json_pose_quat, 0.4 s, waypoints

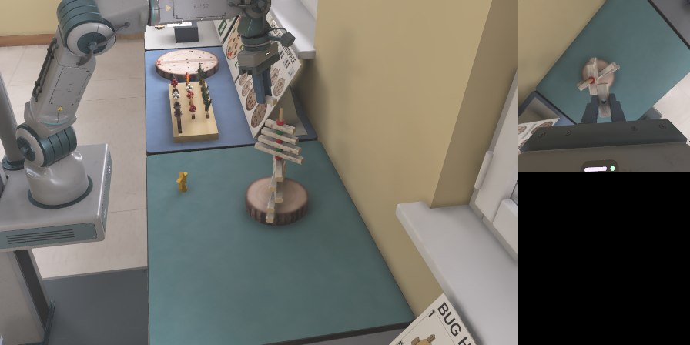R 596 -63 352, 13 -12 -98, -66 -75 1, 20. Camera 384 -1112 910, 15 79 -59, 98 -18 2
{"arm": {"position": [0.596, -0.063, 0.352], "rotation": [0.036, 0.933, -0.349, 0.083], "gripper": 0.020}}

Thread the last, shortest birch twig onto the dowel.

{"arm": {"position": [0.597, -0.063, 0.347], "rotation": [0.035, 0.932, -0.351, 0.083], "gripper": 0.010}}
